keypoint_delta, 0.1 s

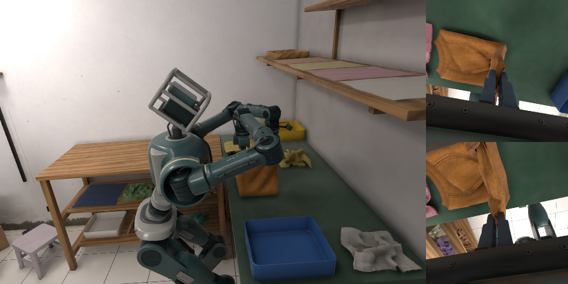R 104 527 1122, -1 100 0, 2 0 -100, 5. L 233 528 1123, 0 100 0, 2 0 -100, 7. Base. Camera 723, -3 36 93, 100 7 0

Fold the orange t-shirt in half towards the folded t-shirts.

R500500495499500495499500504 L500500495499500504499500495 B500504500
